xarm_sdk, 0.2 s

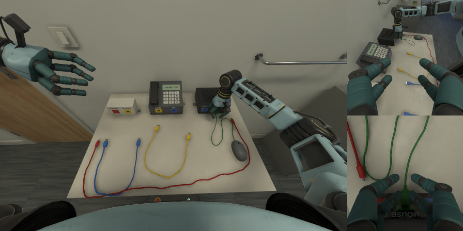R 519 -256 51, -8 0 -100, 1 100 0, 20, tips 19 -18 131, 19 18 131, -19 13 130, -19 -12 131. L 408 240 373, 9 -82 -57, -99 -13 2, 51, tips 19 33 131, 19 -34 131, -19 -34 131, -19 34 131. Base. Head -2 53. Camera 125 -1 571, 60 -2 -80, -3 -100 0
right.set_servo_cartesian([518.9, -256.1, 50.9, -179.8, -4.8, 179.6])
right.set_gripper_position(150)
right.move_thumb(18.6, -17.8, 130.9)
right.move_index(18.6, 18.2, 131.1)
right.move_middle(-18.6, 13.1, 130.4)
right.move_ring(-18.6, -12.4, 130.6)
left.set_servo_cartesian([408.2, 239.5, 372.6, 177.8, -55.3, -80.9])
left.set_gripper_position(387)
left.move_thumb(18.6, 33.4, 131.1)
left.move_index(18.6, -33.6, 131.4)
left.move_middle(-18.6, -33.6, 131.4)
left.move_ring(-18.6, 33.6, 131.4)
base.move(0.0, 0.0, 0.0)
head.move(-1.7, 53.0)

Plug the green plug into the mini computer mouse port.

right.set_servo_cartesian([523.3, -257.0, 50.1, -179.8, -4.5, 179.5])
right.set_gripper_position(148)
right.move_thumb(18.6, -18.0, 131.0)
right.move_index(18.6, 17.7, 131.4)
right.move_middle(-18.6, -37.8, 77.5)
right.move_ring(-18.6, 38.6, 76.8)
left.set_servo_cartesian([410.0, 239.3, 371.9, 177.8, -55.3, -80.9])
left.set_gripper_position(389)
left.move_thumb(18.6, 33.6, 131.1)
left.move_index(18.6, -34.0, 131.4)
left.move_middle(-18.6, -34.0, 131.4)
left.move_ring(-18.6, 34.0, 131.4)
base.move(-0.1, -0.1, 0.0)
head.move(-1.9, 52.9)
